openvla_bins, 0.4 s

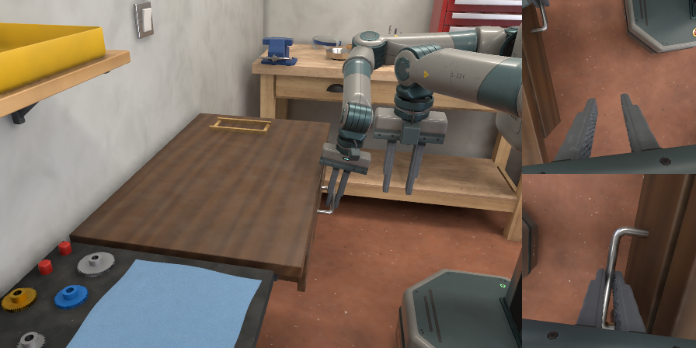R 203 80 1215, -16 86 47, -97 -24 10, 12. L 288 26 896, 2 85 53, 98 10 -19, 35. Base. Camera 1333, 1 -89 -45

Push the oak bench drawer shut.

123 127 129 128 128 128 12 128 128 128 128 128 128 69 128 128 128
